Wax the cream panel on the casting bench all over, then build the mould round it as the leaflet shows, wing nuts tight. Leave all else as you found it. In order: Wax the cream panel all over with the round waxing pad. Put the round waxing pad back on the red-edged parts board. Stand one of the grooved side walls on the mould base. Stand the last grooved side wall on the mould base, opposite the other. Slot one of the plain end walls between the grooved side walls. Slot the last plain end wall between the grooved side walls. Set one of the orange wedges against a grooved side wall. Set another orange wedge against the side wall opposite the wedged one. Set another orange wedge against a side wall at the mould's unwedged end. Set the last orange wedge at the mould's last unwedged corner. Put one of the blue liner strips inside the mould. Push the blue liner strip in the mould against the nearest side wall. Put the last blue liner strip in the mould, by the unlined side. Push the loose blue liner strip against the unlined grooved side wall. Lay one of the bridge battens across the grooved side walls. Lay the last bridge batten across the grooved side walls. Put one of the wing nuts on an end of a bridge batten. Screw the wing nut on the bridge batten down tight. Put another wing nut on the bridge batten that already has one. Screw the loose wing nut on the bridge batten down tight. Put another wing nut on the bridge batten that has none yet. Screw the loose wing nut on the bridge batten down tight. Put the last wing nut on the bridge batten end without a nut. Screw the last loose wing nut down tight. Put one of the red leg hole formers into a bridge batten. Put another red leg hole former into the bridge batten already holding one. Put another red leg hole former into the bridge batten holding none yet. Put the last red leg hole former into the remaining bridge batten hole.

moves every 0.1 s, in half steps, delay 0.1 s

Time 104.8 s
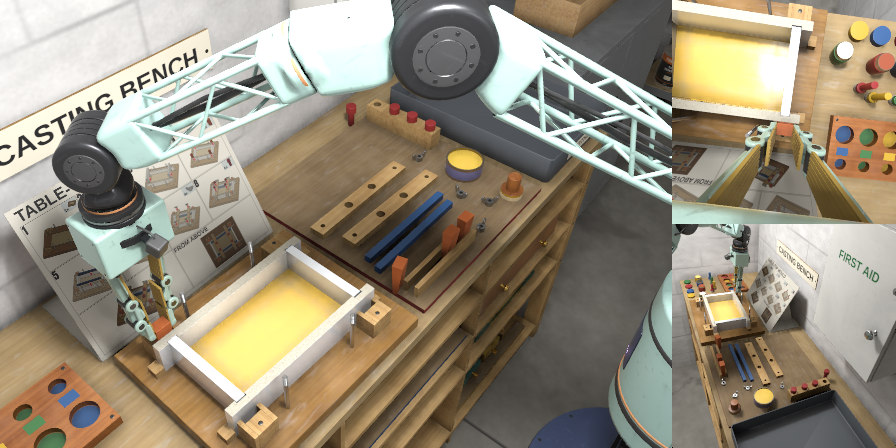C544 R423718422506600495434500425028e528592429

hold
hold
R500498500
R500488500
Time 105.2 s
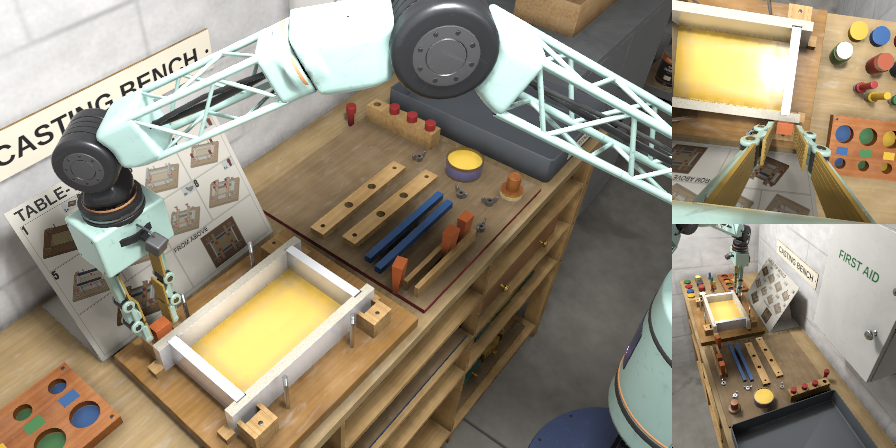C544 R422718422506600495434500425040e528592429

R502474501
R511464505
R525458509500500500503
R552460519502498501500
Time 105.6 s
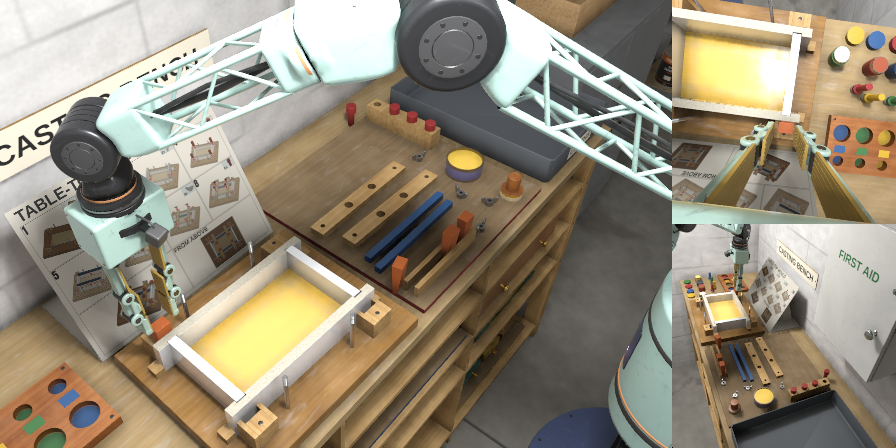C544 R424712423505600495434500425040e530589429

R577466528502494501500
R596474535501492503500
R603480540500492500500
R607486540501492498500
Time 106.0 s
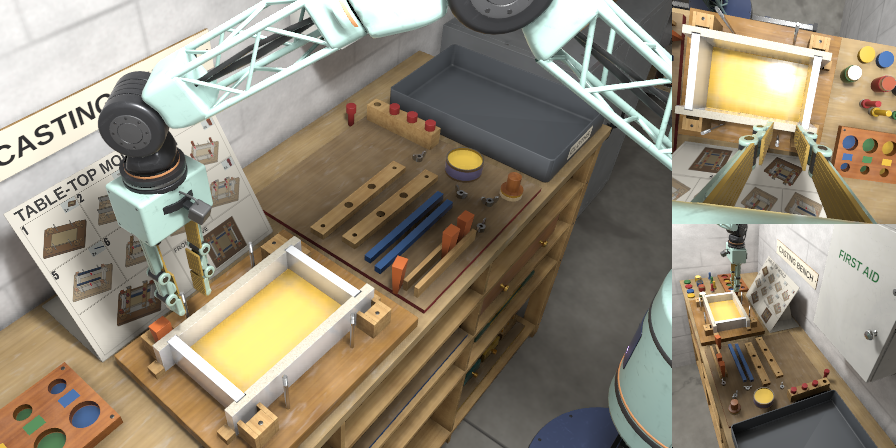C544 R440706429503600496437499422043e542572431

R607490540501490498500
R608494539501490498500
R607496540502490497500
R606498539502492497500
